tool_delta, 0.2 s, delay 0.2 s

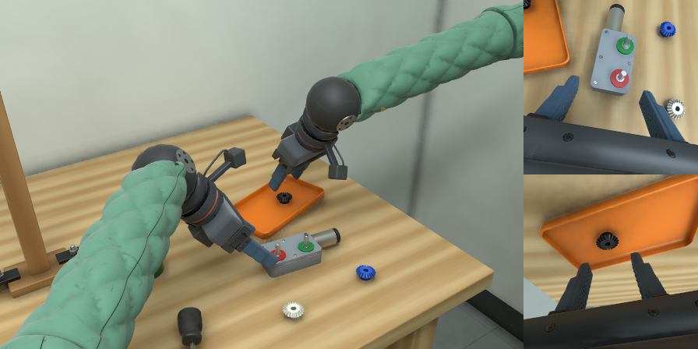R 35 515 869, -35 87 36, -71 0 -70, 50. L -18 520 673, 59 77 26, 41 0 -91, 78. Camera 575, -1 50 86, 100 2 0

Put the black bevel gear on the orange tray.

R493499457500500500500 L500500450500500500500
